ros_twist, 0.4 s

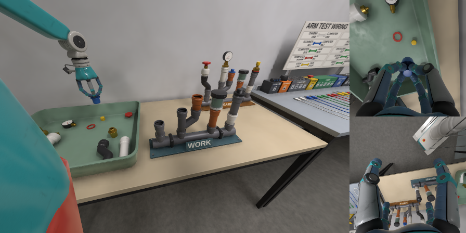R 487 -100 463, 0 0 -100, 0 100 0, 126, tips 0 -73 123, 72 0 123, 0 72 123, -72 0 123. L 263 709 178, 0 0 -100, 18 98 0, 13, tips 0 12 122, 12 0 123, 0 -14 123, -14 0 123. Base. Head 43 33. Camera 141 61 397, 61 57 -55, 68 -73 0

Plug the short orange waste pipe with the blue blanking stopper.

right_twist: {linear: {x: 0.000, y: 0.000, z: 0.000}, angular: {x: 0.00, y: 0.00, z: 0.00}}
right_gripper: {position: 0.126}
right_thumb: {thumb_x: 0.000, thumb_y: 0.000, thumb_z: 0.000}
right_index: {index_x: 0.000, index_y: 0.000, index_z: 0.000}
right_middle: {middle_x: 0.000, middle_y: 0.000, middle_z: 0.000}
right_ring: {ring_x: 0.000, ring_y: 0.000, ring_z: 0.000}
left_twist: {linear: {x: 0.095, y: -0.186, z: 0.109}, angular: {x: -0.02, y: -0.01, z: -0.68}}
left_gripper: {position: 0.000}
left_thumb: {thumb_x: 0.000, thumb_y: 0.000, thumb_z: 0.000}
left_index: {index_x: 0.000, index_y: 0.000, index_z: 0.000}
left_middle: {middle_x: 0.000, middle_y: 0.000, middle_z: 0.000}
left_ring: {ring_x: 0.000, ring_y: 0.000, ring_z: 0.000}
cmd_vel: {linear: {x: 0.000, y: 0.000}, angular: {z: 0.000}}
head: {pan: 0.00, tilt: 0.00}
